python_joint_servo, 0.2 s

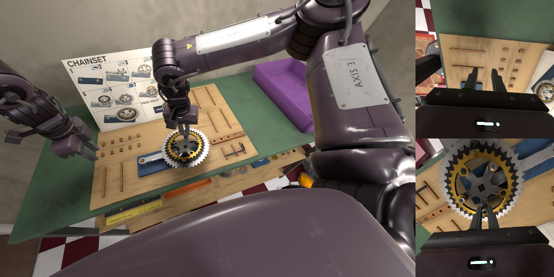R joints 115 19 -113 100 -72 21 11, 465 -47 951, 0 0 -100, 36 93 0, 12. L joints 126 51 -125 108 -78 19 52, 464 269 970, 0 0 -100, 100 0 0, 30. Torso joints 688. Base. Camera 123 -21 1388, 53 -19 -83, -33 -94 0
right.servo_j([2.011, 0.325, -1.966, 1.741, -1.252, 0.368, 0.194])
right.gripper.move(0.012)
left.servo_j([2.208, 0.893, -2.180, 1.884, -1.368, 0.336, 0.906])
left.gripper.move(0.030)
torso.move(0.688)
base.move(0.000, 0.000, 0.000)

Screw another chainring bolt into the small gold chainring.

right.servo_j([2.013, 0.324, -1.973, 1.741, -1.245, 0.367, 0.684])
right.gripper.move(0.009)
left.servo_j([2.205, 0.893, -2.180, 1.884, -1.365, 0.334, 0.907])
torso.move(0.689)
